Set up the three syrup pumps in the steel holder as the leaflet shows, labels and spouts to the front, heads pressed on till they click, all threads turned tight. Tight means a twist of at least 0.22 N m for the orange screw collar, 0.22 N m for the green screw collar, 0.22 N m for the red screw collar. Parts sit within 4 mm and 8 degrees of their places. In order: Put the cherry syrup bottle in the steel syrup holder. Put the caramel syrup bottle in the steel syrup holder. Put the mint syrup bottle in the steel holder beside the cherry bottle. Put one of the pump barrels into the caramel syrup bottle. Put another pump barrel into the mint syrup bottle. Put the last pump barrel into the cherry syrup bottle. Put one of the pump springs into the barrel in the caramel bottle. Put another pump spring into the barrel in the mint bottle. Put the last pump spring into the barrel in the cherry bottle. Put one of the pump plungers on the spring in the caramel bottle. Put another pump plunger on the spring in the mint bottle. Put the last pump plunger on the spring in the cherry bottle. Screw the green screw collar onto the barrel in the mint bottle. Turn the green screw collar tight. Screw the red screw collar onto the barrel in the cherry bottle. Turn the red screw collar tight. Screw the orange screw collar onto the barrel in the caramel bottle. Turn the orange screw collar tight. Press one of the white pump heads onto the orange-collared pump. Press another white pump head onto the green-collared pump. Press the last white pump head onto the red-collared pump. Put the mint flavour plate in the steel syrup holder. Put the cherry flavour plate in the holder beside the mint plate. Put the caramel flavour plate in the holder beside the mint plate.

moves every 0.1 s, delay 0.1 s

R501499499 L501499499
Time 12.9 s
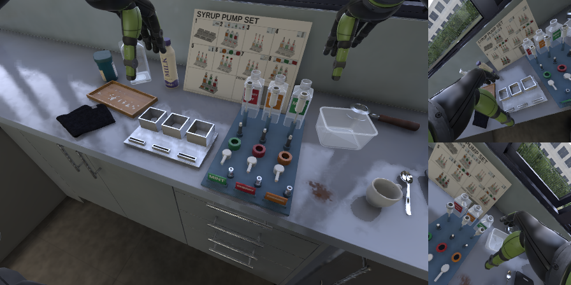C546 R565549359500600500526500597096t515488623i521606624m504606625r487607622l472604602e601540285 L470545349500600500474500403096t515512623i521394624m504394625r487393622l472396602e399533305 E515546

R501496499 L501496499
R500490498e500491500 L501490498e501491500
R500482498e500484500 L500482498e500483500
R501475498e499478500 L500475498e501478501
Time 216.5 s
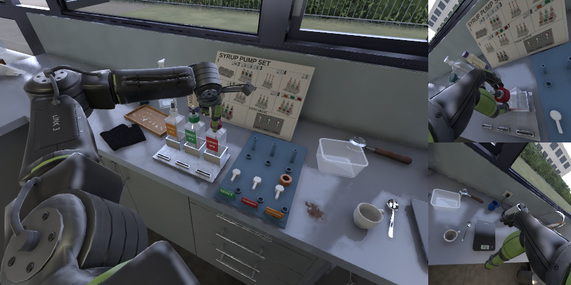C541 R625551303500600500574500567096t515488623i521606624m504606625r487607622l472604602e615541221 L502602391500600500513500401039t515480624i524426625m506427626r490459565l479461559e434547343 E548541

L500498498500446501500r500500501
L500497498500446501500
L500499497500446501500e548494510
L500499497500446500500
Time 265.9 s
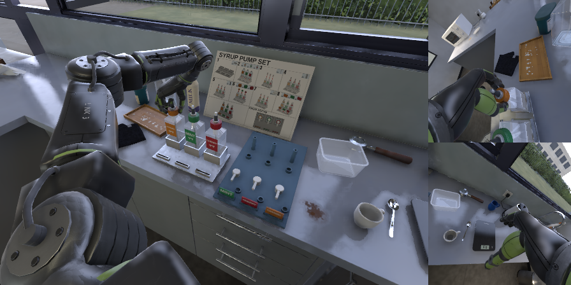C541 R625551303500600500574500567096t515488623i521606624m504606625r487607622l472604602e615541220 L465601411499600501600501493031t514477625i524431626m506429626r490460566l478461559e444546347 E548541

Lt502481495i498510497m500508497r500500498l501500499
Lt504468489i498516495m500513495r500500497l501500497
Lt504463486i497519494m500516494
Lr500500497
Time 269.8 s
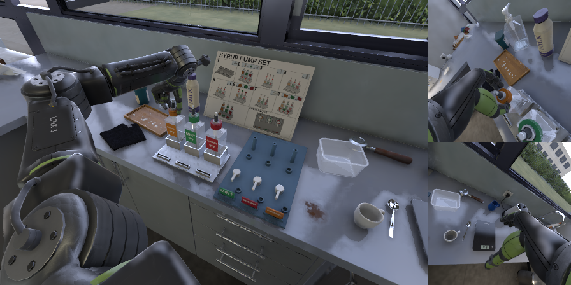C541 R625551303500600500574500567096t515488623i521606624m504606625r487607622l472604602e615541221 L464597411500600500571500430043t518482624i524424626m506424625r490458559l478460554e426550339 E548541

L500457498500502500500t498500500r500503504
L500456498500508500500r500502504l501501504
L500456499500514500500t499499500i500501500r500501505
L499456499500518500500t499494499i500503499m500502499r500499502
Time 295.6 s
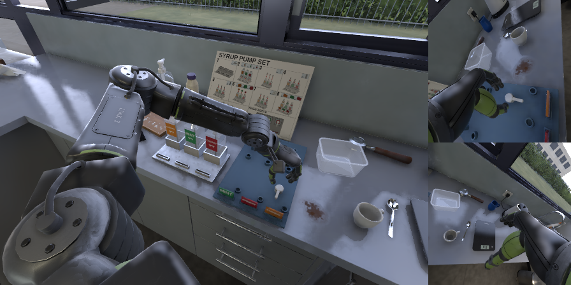C541 R625551303500600500574500567096t515488623i521606624m504606625r487607622l472604602e615541221 L553627353500600500402500478038t515480624i524427625m507426625r490460566l479461559e458552351 E548541

hold
hold
hold
L499506499
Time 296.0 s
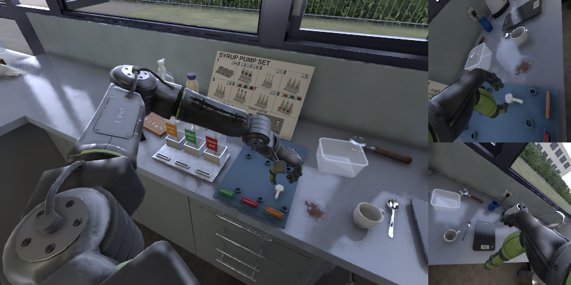C541 R625551303500600500574500567096t515488623i521606624m504606625r487607622l472604602e615541221 L553627353500600500402500478038t515480624i524427625m507426625r490460566l479461559e458552351 E548541

L498513498
L499518498
L500519498t500495500i500506500m500506500
L500516498t500489500i500512500m500512500
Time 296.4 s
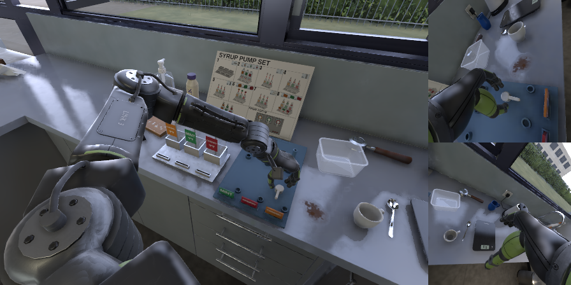C541 R625551303500600500574500567096t515488623i521606624m504606625r487607622l472604602e615541221 L553635353500600500402500478036t515479624i524428625m507428625r490460566l479461559e459555351 E548541

L500511498t500491500i500508500m500508500
Lt501491498i499504499m499504498r500500499l500500499
L499501499t502480494i498508497m499508496r500500497l500499498
Lt503469488i498514495m499514494l501500497
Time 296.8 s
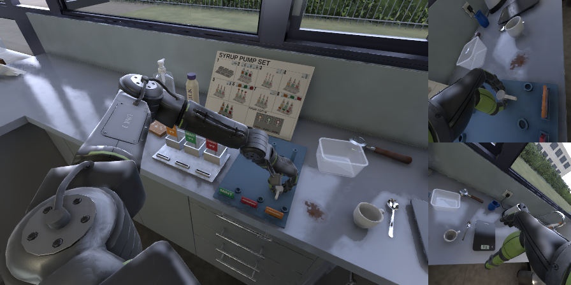C541 R625551303500600500574500567096t515488623i521606624m504606625r487607622l472604602e615541221 L553638353500600500402500478020t515470624i523435625m506435624r490459565l479461558e460557351 E548541

Lt503469487i498517494m500515494r500500497l501499497
L500498499t503468486i498518494m500516493r500500497
L499489499501500500500t503469487r500500497l500500498
L497479500502501499500t503471488i497517494m499516494r500500497l500500498
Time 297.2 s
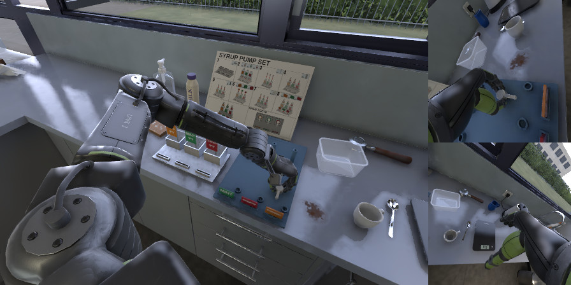C541 R625551303500600500574500567096t515488623i521606624m504606625r487607622l472604602e615541221 L553637353500600500402500478018t515469624i525436625m507436624r490460561l479460555e459556351 E548541

L489468505504500497500t503473489i497515495m499514494r500500497l500500498
L480462511506500496500t503475490i497513495m499513495l500499498e470486494
L473460516507500496500t503477492i497512496m499511496r500499497l500499498
L471460517507500497500t502479493i497511497
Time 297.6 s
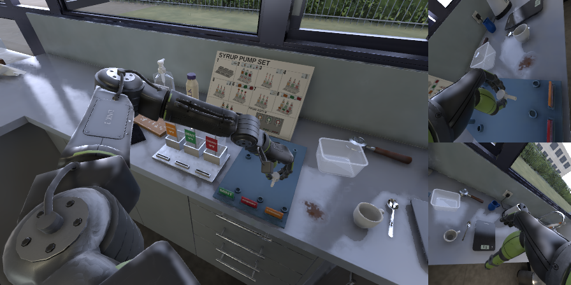C541 R625551303500600500574500567096t515488623i521606624m504606625r487607622l472604602e615541221 L545622358506599509403507479018t515469624i525436625m506436625r490459558l479460553e446552348 E548541

L471461517507500497500t502480493m500510496l500499499
L472461518507500496500t502481493r499499499l500499499
L472461518506500496500t502482494i498510496m500509496
L472462518506500496500r499499499
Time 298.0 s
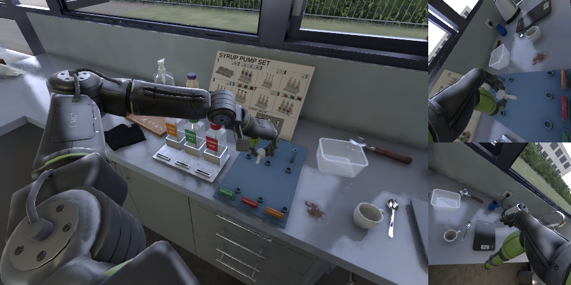C541 R625551303500600500574500567096t515488623i521606624m504606625r487607622l472604602e615541221 L533605367511598519403515480019t515470624i524436625m507436625r490458557l478458551e430551341 E548541

L471463518507500496500t502480493r500499499
L469465519507500497500t503478492i498511496m499510496
L466469522507500497500t503476491i498513496m500512495
L464474524507500496500t503475491m500512495
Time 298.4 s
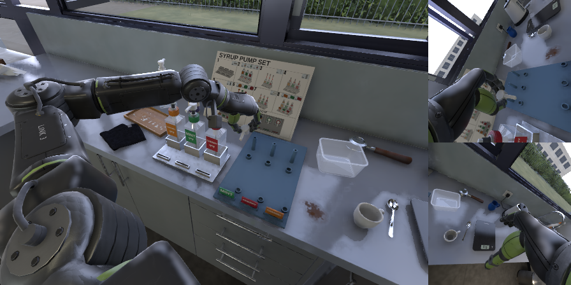C541 R625551303500600500574500567096t515488623i521606624m504606625r487607622l472604602e615541221 L520590377517594529404523482019t515470624i524436625m506436625r490457556l478458551e418555333 E548541

L463481524507500496500e480513481
L464486524507500497500e483513483
L471493519505500498500e489511488
L480496513503500498500
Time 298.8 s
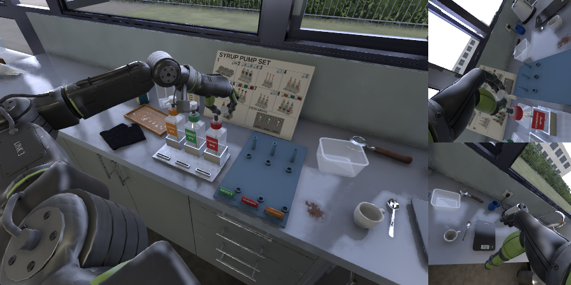C541 R625550303500600500574500567096t515488623i521606624m504606625r487607622l472604602e615541221 L506584387521590538406529484019t515470624i524436625m506436625r490457556l478458551e410559326 E548541

L491499505
L497498501501500500500t502476491m499511496
hold
L500499498
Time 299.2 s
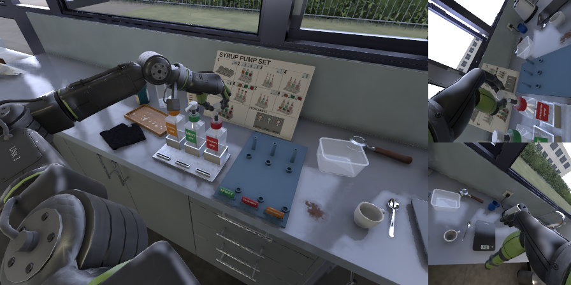C541 R625550303500600500574500567096t515488623i521606624m504606625r487607622l472604602e615541221 L503584389522589539406530485019t515470624i524436625m506436625r490457556l478458551e409560325 E548541

hold
L499501498500501500500
L497502499501502501500
L496503499501502501500t503477492
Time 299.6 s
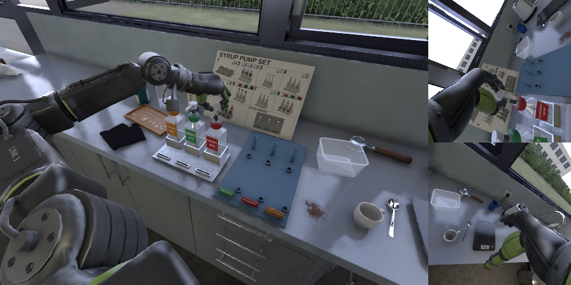C541 R625550303500600500574500567096t515488623i521606624m504606625r487607622l472604602e615541221 L503585389522589539405530486018t515469624i524436625m506436625r490457556l478458551e409560324 E548541

L497503499501502501500
L498503499
L499502499
L500501499
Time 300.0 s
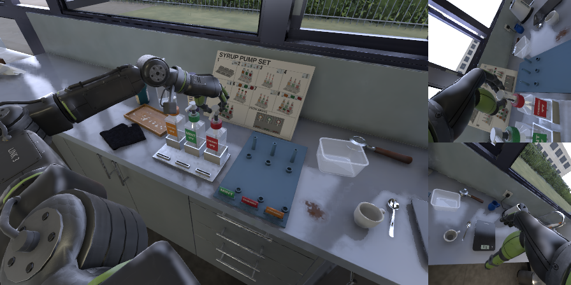C541 R625550303500600500574500567096t515488623i521606624m504606625r487607622l472604602e615541221 L502586389522589540405529488018t515470624i524436625m506436625r490457556l478458551e409561324 E548541

L501501500
L501501500
L501500500
L501500501495500503500
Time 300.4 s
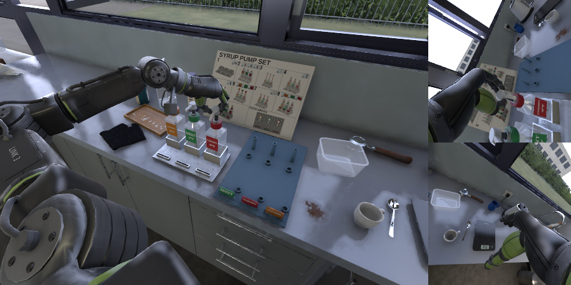C541 R625550303500600500574500567096t515488623i521606624m504606625r487607622l472604602e615541221 L502587390522589540405529488018t515470624i524436625m506436625r490457556l478458551e409560324 E548541

L502499503488500506500t502478492i498512496
L502499503484500508500
L502499503484500509500
L502499502484500509500
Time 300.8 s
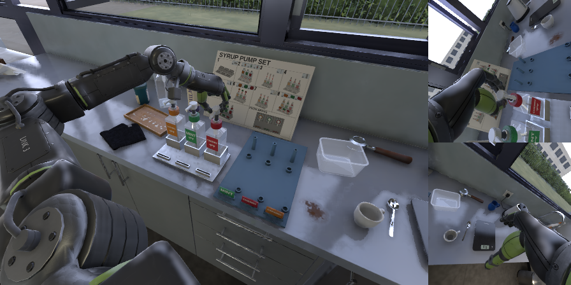C541 R625550303500600500574500567096t515488623i521606624m504606625r487607622l472604602e615541221 L502587391512597520403516484018t515470624i524436625m506436625r490457556l478458551e416555332 E548541

L502499501485500508500
L501500501488500507500
L500501500492500505500
L500503499495500503500
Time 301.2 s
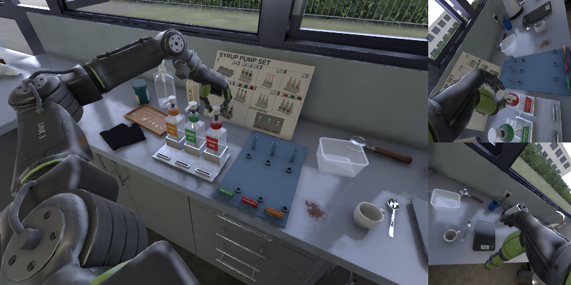C541 R625550303500600500574500567096t515488623i521606624m504606625r487607622l472604602e615541221 L503587391503600502402503482018t515470624i524436625m506436625r490457556l478458551e423551337 E548541

L499505498
L499506499
L500498499
L500497499
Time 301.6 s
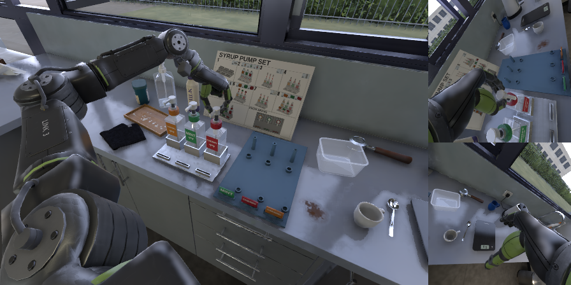C541 R625550303500600500574500567096t515488623i521606624m504606625r487607622l472604602e615541221 L503588392502600500402502482018t514470624i524436625m506436625r490457556l478458551e424551338 E548541

L500498499
hold
hold
hold
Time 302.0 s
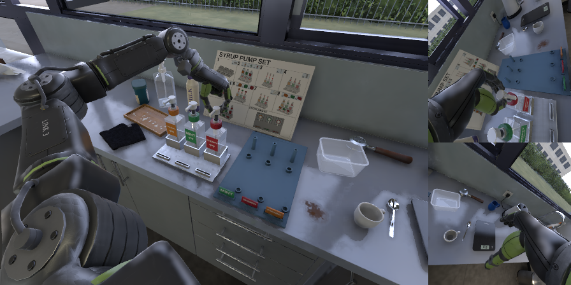C541 R625550303500600500574500567096t515488623i521606624m504606625r487607622l472604602e615541221 L503588391502600500402502482018t514470624i524436625m506436625r490457556l478458551e424551338 E548541

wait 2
Lt503470487i497517494m500515493
L499498498501499499500t504468486i497518494m500516493
L499499497
L499502497t504468486
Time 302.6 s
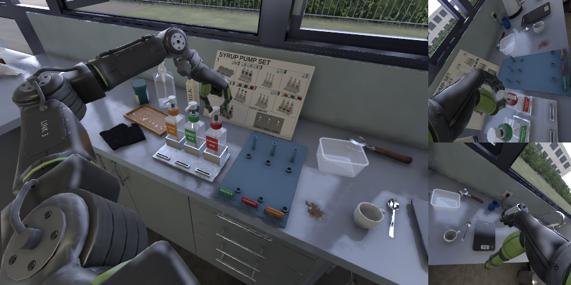C541 R625550303500600500574500567096t515488623i521606624m504606625r487607622l472604602e615541221 L502587391503600501402503481018t514469624i523436625m506436625r490457556l478458551e423551337 E548541

L499504498
L499506499
L499508499
L499509499
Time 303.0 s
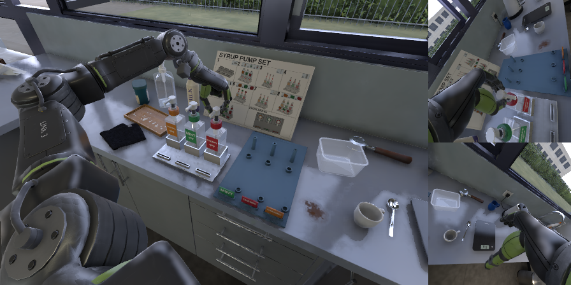C541 R625550303500600500574500567096t515488623i521606624m504606625r487607622l472604602e615541222 L503588392503600502402504481018t514469623i524436625m506436625r490457556l478458551e423551338 E548541

L499511499
L499513499
L499512499
hold
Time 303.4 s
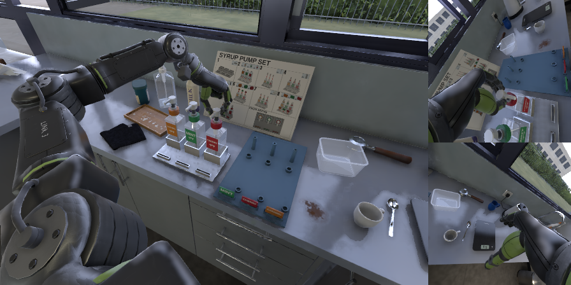C541 R625550303500600500574500567096t515488623i521606624m504606625r487607622l472604602e615541222 L503589392504600502402504481018t514469623i524436625m506436625r490457556l478458551e423552338 E548541

hold
hold
L499504498
L499499498t504475490i498513495m500512495
L499499498t501491498i499505499m500504499
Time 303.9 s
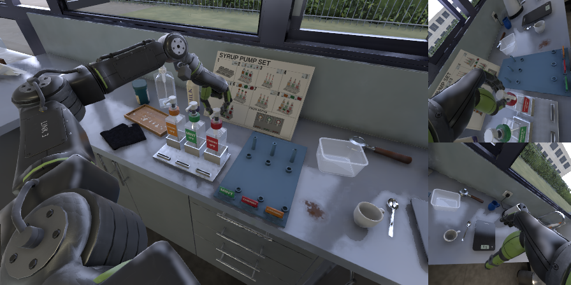C541 R625550303500600500574500567096t515488623i521606624m504606625r487607622l472604602e615541222 L503589392503600502402503481018t514469623i524436625m506436625r490457556l478458551e423551338 E548541

Lt500501500i500499500m500499500
Lt500503500i500497500m500497500
Lt500503500i500496500m500497500
L500499498
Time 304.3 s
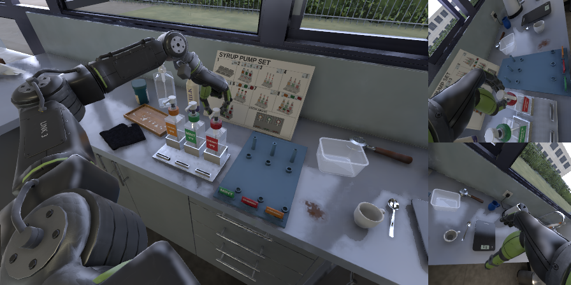C541 R625550303500600500574500567096t515488623i521606624m504606625r487607622l472604602e615541221 L503589391503600501402503481023t514472624i524434625m506433625r490457556l478458551e423552337 E548541

L500497499t500505500i500496500m500495500r500501501l500501501
L500489499i500496500m500496500r500503503
L500481497t501504500i500497500r500502506l501502505
L501478493500497500500l501501504
